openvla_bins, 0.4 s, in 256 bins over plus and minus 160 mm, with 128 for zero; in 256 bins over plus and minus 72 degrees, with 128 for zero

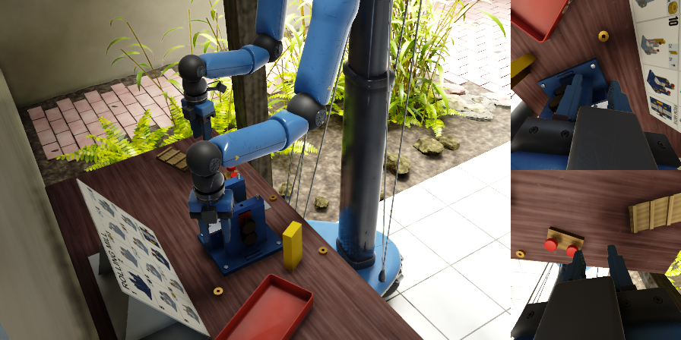R -161 -104 1525, 7 80 60, -74 -36 57, 35. L -91 153 1183, 8 80 60, -99 2 10, 40. Base. Camera 1778, -7 -80 -60

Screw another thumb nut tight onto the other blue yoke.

128 128 128 128 128 128 94 124 189 135 127 123 125 108 128 128 128
